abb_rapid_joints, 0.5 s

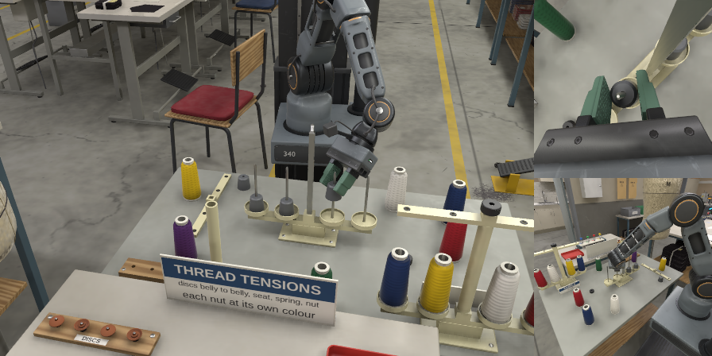R joints -25 23 116 -67 46 -59, 520 81 937, 51 -49 -71, -69 -72 0, 33. Torso joints 462. Camera 1496 58 1566, -84 -11 -53, -12 99 -2
MoveAbsJ [-25.4,22.8,116.1,-67.2,45.8,-59.2], vmax, fine, tool0;
g_MoveTo 33.4;
Set_torso [462.2];

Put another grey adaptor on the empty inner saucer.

MoveAbsJ [-25.3,30.8,116.7,-75.8,42.9,-47.2], vmax, fine, tool0;
g_MoveTo 29.8;
